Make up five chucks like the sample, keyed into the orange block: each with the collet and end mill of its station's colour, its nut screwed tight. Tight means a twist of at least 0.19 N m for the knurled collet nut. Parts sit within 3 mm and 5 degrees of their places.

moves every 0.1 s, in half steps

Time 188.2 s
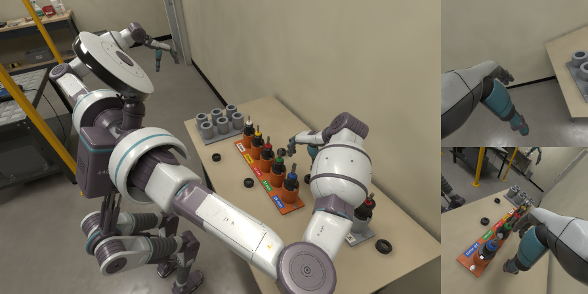C543 R566678413499600502442497581087t521505653i534610655m509614654e530643295 L402647605500600500425500434119t522514652i530370654m506370654e285623536

R555562550497434496500t500505500i500491500m500489500e571592630
R556570553498430498500t500504500i500497500m500495500e565586643
R558576553496428499500t500503500i500498500m500495500e555572647
R555584548495426497500m500496500e546548640
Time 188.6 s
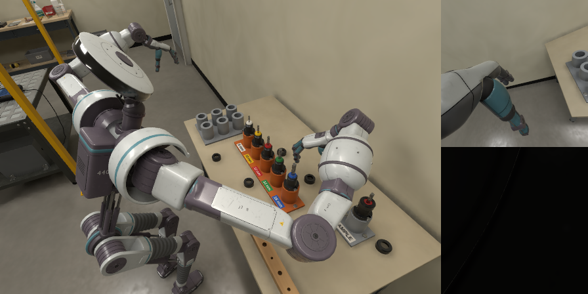C543 R577692423498600502410498543073t521511653i534604655m509606654e543660323 L401647605500600500425500433119t522514652i530370654m506370654e285623536

R548588543497426496500t500501500m500498500e536516620
R534584531497436496500t500499500i500501500e529490588
R519576517497450494500t500501500i500500499m500499500e521478555
R509554507497468494500t500506500i500498500m500496500e513480530
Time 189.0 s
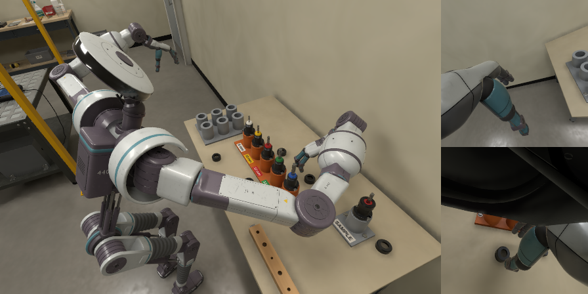C543 R584709429500600501400500502071t522512653i534604654m509604654e549661342 L401647606500600500425500433119t522514652i530370654m506370654e285623536

R504526501499484496500t500511499i500495499m500494499e506484511
R500508500t500499500i500499500m500501500e502490500
Rt500496500i500501500e502494498
hold
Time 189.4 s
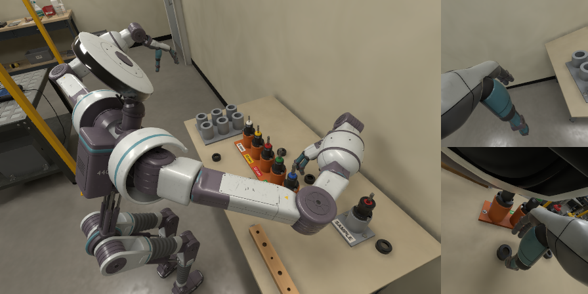C543 R584711429501600500400501498068t521514653i534602654m509603654e550658343 L401647605500600500425500434119t522514652i530370654m506370654e285623536

R502498502500500500500
Rt500499500i500501500
R500500500t500501500i500499500m500499500
R502512500t500505500i500495500m500496500
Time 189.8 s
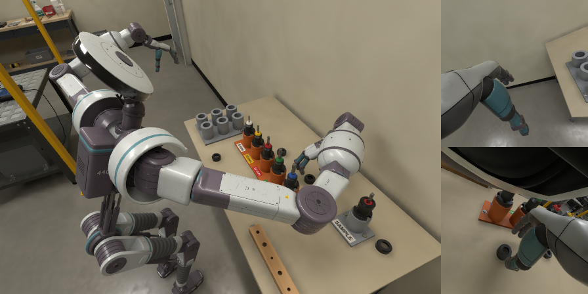C543 R584711429501600500400501498069t521514653i534602655m509603654e550658343 L401647605500600500425500434119t522514652i530370654m506370654e285623536

R504530499m500495500
R504546499t500505500i500495500m500495500
R502552498t500500499i500499500m500499500
R500550498t500504500i500498500m500498500
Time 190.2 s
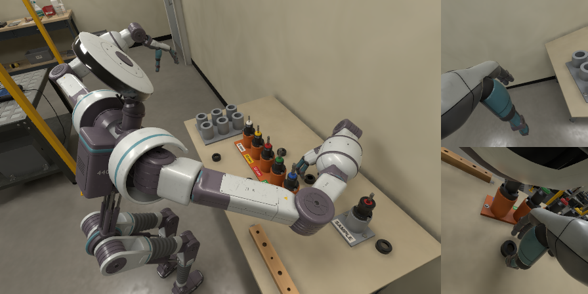C543 R585721429500600500400500498059t522518653i534597655m509598655e549662344 L401647605500600500425500434119t522514652i530370654m506370654e285623536

R500544500t500501500m500498500
R500532500t500502500
R500516500t500499500
Rt499500500
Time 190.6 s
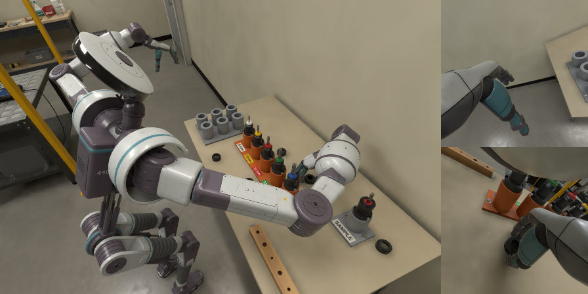C543 R585727429500600500400500498056t522520653i534596655m509596655e549664345 L401647605500600500425500434119t522514652i530370654m506370654e285623536

hold
R500500500
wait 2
Rt500504500i500496500m500496500
Rt500505500i500495500m500495500
Ri500495500m500495500
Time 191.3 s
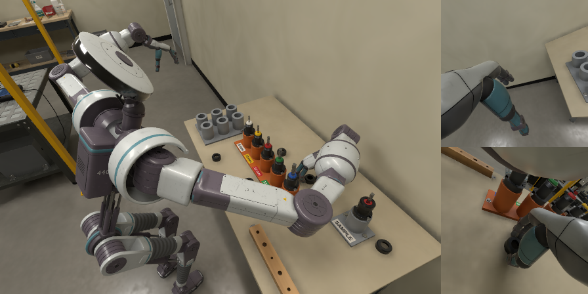C543 R585727429501600500400501498048t521524653i534592655m509592655e549664345 L401647605500600500425500434119t522514652i530370654m506370654e285623536

Rt500504500i500495500m501495500
Rt500503500i500495500m501495500
Rt500499500i500501500m500495500
Rt501508499i499497499m500497499
Rt502520496i499491498m499492497
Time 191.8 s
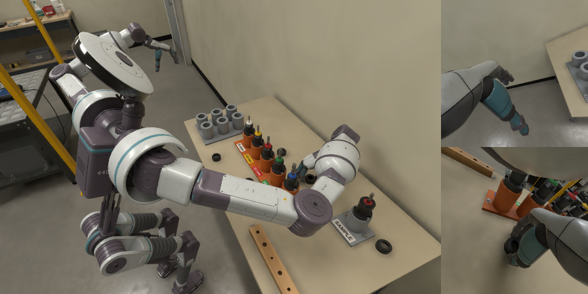C543 R585726429501600500400501498044t521524653i534590654m509588655e549664345 L401647605500600500425500434119t522514652i530370654m506370654e285623536

Rt503531492i499485497m499487495
Rt503531492i499485497
Rt503531491i498484496m500485495
R500498500
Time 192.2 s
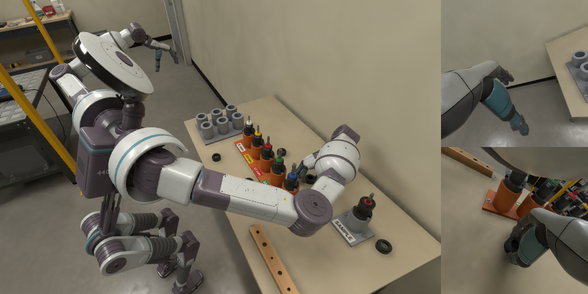C543 R585726429501600500400501498040t521527653i534588654m509588654e549664345 L401647605500600500425500434119t522514652i530370654m506370654e285623536

R500482500500496500500
R500456500500490500500m499485495e507478503
R500424500500480500500t503530492e513450504
R498398500500472500500t502523495i499487498m499489497e520424509
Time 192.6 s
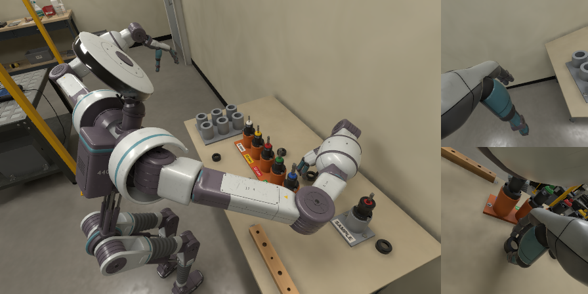C543 R585718429501600501400501490040t521527653i533588654m509588654e550659345 L401647605500600500425500434119t522514652i530370654m506370654e285623536

R496386501500466500500t502525494i499486497m500488496e520408511
R492384501500462500500t502529492i499485496m500486495e519402515
R484396503498462502500t503531491i498484496e512400512
R478410502498466502500e508398509
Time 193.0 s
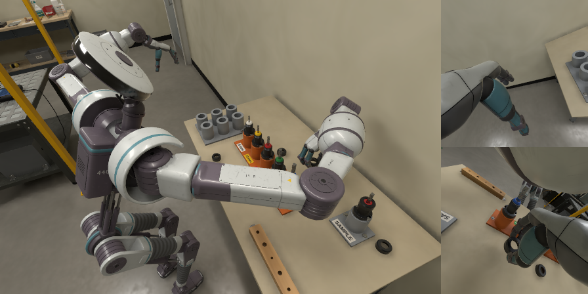C543 R583695429501600501406501465040t521527653i534588654m509587654e553640347 L401647605500600500425500433119t522514652i530370654m506370654e285623536

R474418500498468500500e503392508
R464420500500466500500e499392504
R453420500500462500500e492394503 Le500502500
R439422498498456500500e488400502
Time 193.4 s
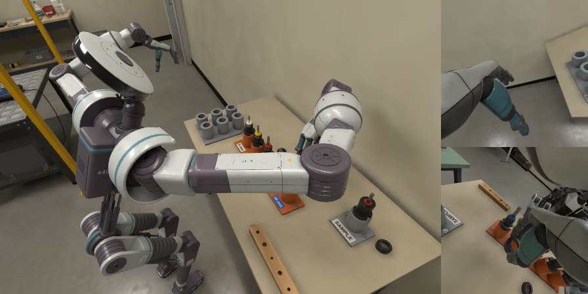C543 R576679429501600501418501443040t521527653i534588654m509587654e553618347 L401647605500600500425500434119t522514652i530370654m506370654e285623536

R420428497498452500500e484404499
R406438498498450500500e481414497
R398448497498448502500e481428497
R404466498498446502500e486448502
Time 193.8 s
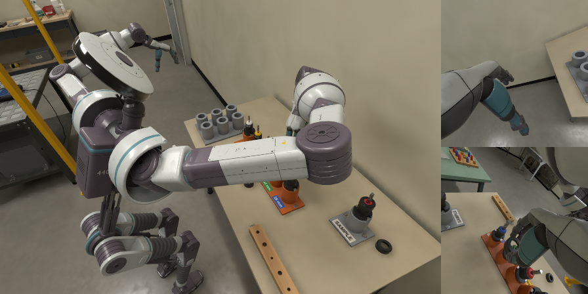C543 R557666428501600501444501417040t521527653i534588654m509587654e549600346 L401647605500600500425500434119t522514652i530370654m506370654e285623536

R419492500498448502500e493470505
R445512501498462502500
R476514500500482502500
R496508501500494502500
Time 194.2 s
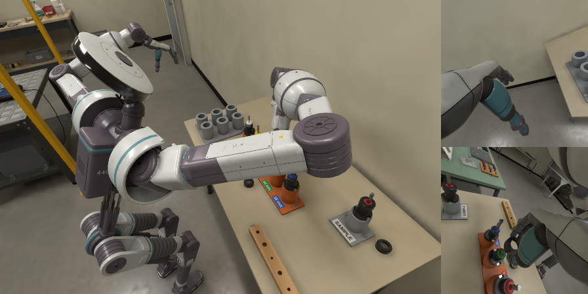C543 R545666428501600501468501405040t521527653i534588654m509587654e548596347 L401647605500600500425500434119t522514652i530370654m506370654e285623536

hold
hold
R498498500
hold
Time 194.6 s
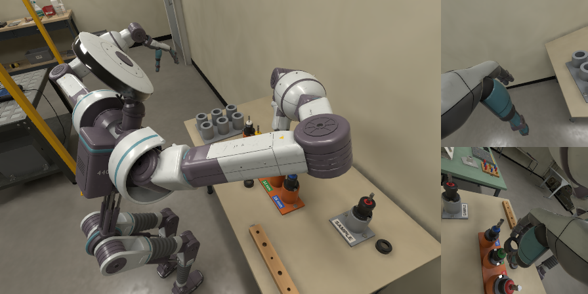C543 R545667428500600501469501405040t521527653i534588654m509587654e549597347 L401647605500600500425500434119t522514652i530370654m506370654e285623536

hold
R500520498
R500542498
R500558498e507522507
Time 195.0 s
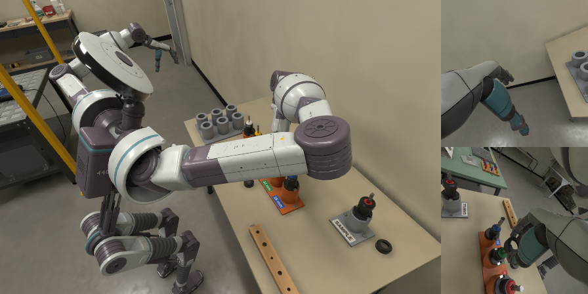C543 R545671427500600500469500405040t521527653i534588654m509587654e549599347 L401647605500600500425500434119t522514652i530370654m506370654e285623536

R500560500500500498500e507520505
R498554500e506516509
R498544500e505516505
R500534500e504514501
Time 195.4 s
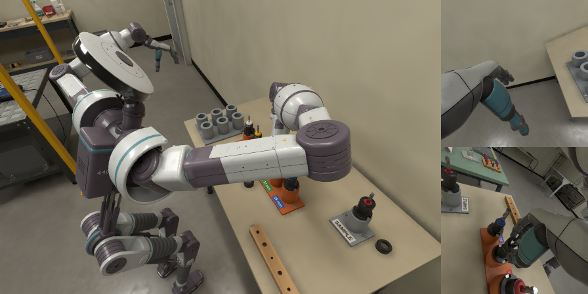C543 R545682428501600500469500405040t521527653i534588654m509587654e550603349 L401647605500600500425500434119t522514652i530370654m506370654e285623536

R500528498e503510504
R500520500
R500514500500502502500
R500508500500508502500
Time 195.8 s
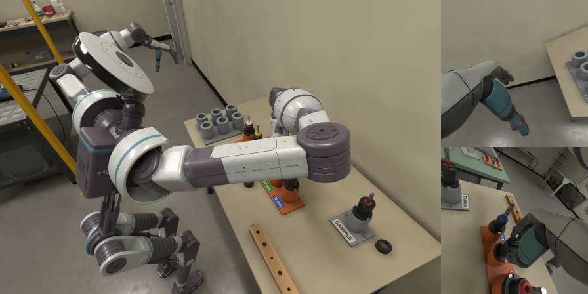C543 R545687428501600500468500405040t521527653i534588654m509587654e551604349 L401647605500600500425500434119t522514652i530370654m506370654e285623536

R498504498500518500500
R498504498500534500500
R498504498498552502500e500508486
R500504498498580502500
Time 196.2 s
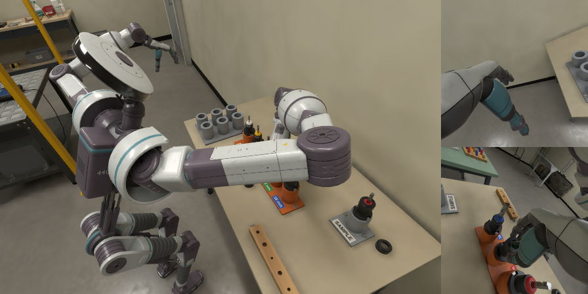C543 R545687428501600501447501415040t522527653i534588654m509587654e551606347 L401647605500600500425500434119t522514652i530370654m506370654e285623536

R498504498500602502500e492512451
R498504498500612502500
R498504498500614502500
R499504496502616502500
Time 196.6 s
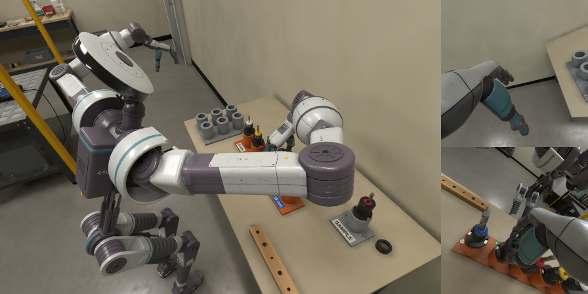C543 R545687428502600499403502475040t521527653i534588654m509587654e549610334 L401647605500600500425500434119t522514652i530370654m506370654e285623536

R499504496503616504500
R497504496503614504500
R497504496502614502500
R497502496504608501500e443534392
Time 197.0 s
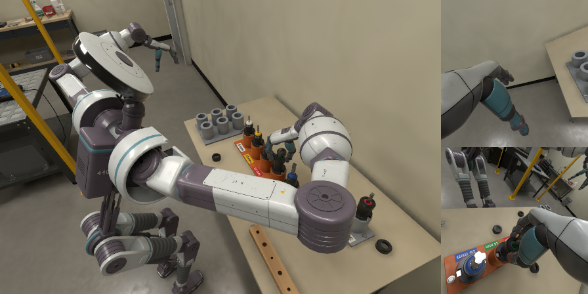C543 R545687428501600498416502555040t520527653i534587654m509587654e540618312 L401647605500600500425500434119t522514652i530370654m506370654e285623536

R498502498504600501500
R498504498504592501500
R498502498504584499500
R498502498504578499500
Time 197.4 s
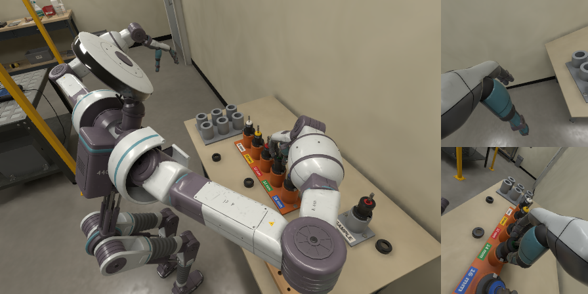C543 R545687428500600499468501595040t519527653i534587654m509588654e531624296 L401647605500600500425500434119t522514652i530370654m506370654e285623536

R498502498504576499500
R500502498504574499500t506531491m499486496
R498502498502572500500
R498502498502572500500
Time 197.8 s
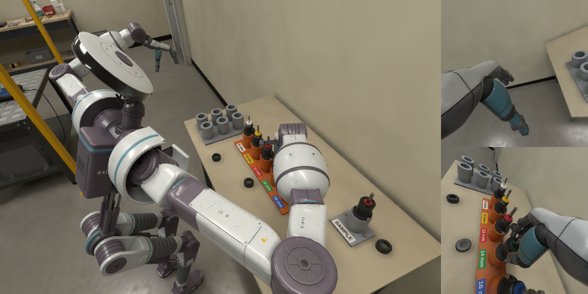C543 R545687428500600499521501598040t520528653i534588654m509588654e526628289 L401647605500600500425500434119t522514652i530370654m506370654e285623536

R498502498502572498500
R498502498502574498500
R498502500502576498500
R498502500500580498500
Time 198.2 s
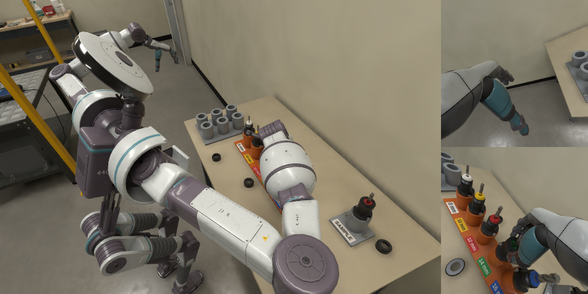C543 R545687427500600500568500574040t521528653i534589655m509588654e527628292 L401647605500600500425500434119t522514652i530370654m506370654e285623536

R498502500500584498500
R498502502500588498500
R498502502500594498500
R498502502498598498500e567452623
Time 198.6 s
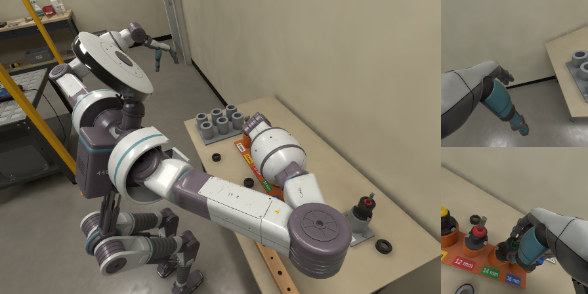C543 R545688427500600502598500519040t521528653i534589655m509588654e538621307 L401647605500600500425500434119t522514652i530370654m506370654e285623536

R498502502496600501500e559442636
R498502502496600501500
R498502502496606499500e543472623
R498502502496604499500e530460617
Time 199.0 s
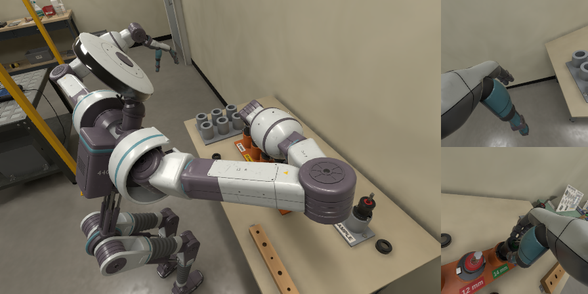C543 R545688427500600502586501449040t522528653i534589655m509588654e548613332 L401647605500600500425500434119t522514652i530370654m506370654e285623537

R498500502496568499500
R500500502496526501500
hold
R500502498498500500500
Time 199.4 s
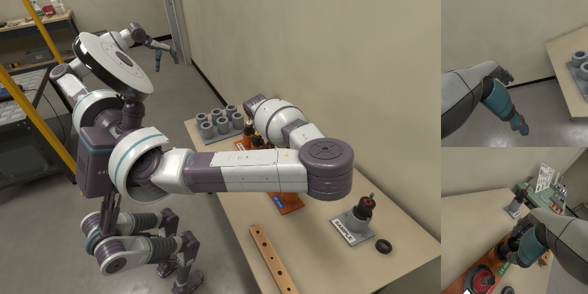C543 R545687428500600501567501425040t521528653i534589655m509588654e550609341 L401647605500600500425500434119t522514652i530370654m506370654e285623536

Rt503523495i498487497m500489497
Rt500508499i499496499m500496499
R500502500500498500500t499500500i500501500m500501500
R500502500500496500500t499500500
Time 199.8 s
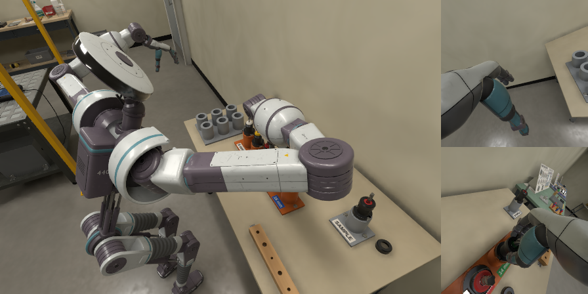C543 R545687427500600501567500426042t522526653i534590655m509589655e550609341 L401647605500600500425500434119t522514652i530370654m506370654e285623536

R500502500500494500500t500500499m500501500
R500502500500490500500t500500499i500501500m500501500e497494496
R500502500500484500500t500498500i500503500m500503500
R500500500500472500500t500493501i500507500m500507500
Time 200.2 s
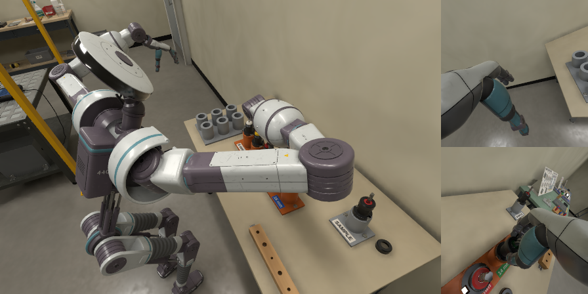C543 R545688428500600500572500431046t522525652i534592655m509591655e550609339 L401647605500600500425500434119t522514652i530370654m506370654e285623536

R500500500500456500500
R500498498500428500500t500497500i500502500m500503500e479508435
R500500498500404500500
R499498496502396500500t500501500e454534370
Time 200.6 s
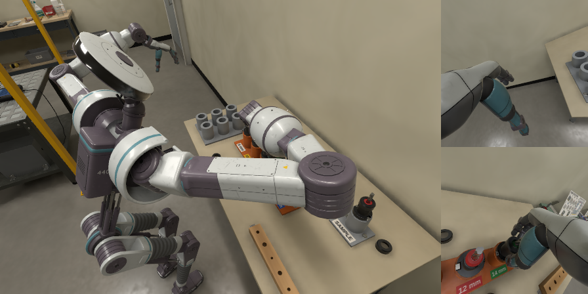C543 R545688428499600499596500473056t522520653i534597655m509596655e546611327 L401647606500600500425500434119t522514652i530370654m506370654e285623536

R499498496504398499500i500499500
R500498498504402499500
R502500498504408499500
R502500500504412499500
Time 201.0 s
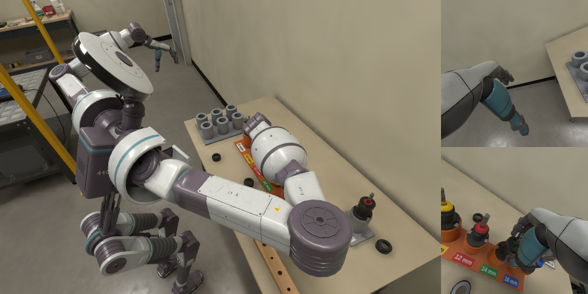C543 R545688427500600498591500542055t522520653i534596655m509596655e535621302 L401647605500600500425500434119t522514652i530370654m506370654e285623536

R502500500504418501500
R502498500502422502500
R502498498502424502500
R502500500502426502500
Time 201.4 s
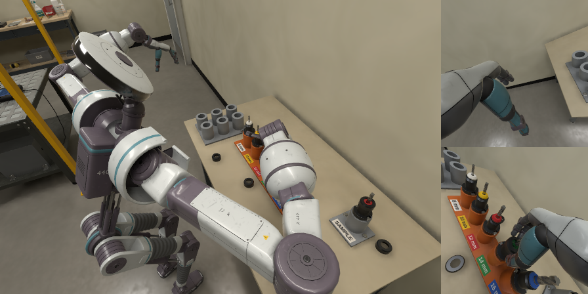C543 R545688427501600498553501585055t522520653i534596655m509596655e526628291 L401647605500600500425500434119t522514652i530370654m506370654e285623536

R502500500503428504500
R502500500503428504500
R502500500503428504500
R502500502502428502500
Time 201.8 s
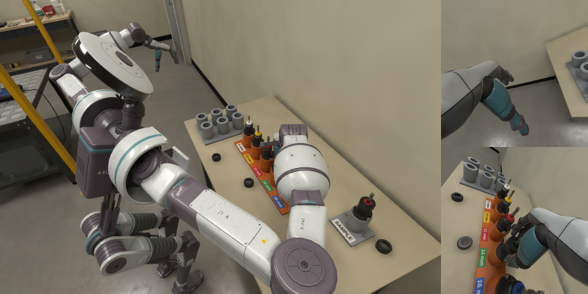C543 R545688427501600500503500600055t522520653i534596655m509596655e526629290 L401647605500600500425500434119t522514652i530370654m506370654e285623536

R500500502500428502500e526480536
R500500502498422502500
R500498502498418502500
R500500502498408502500e549470577
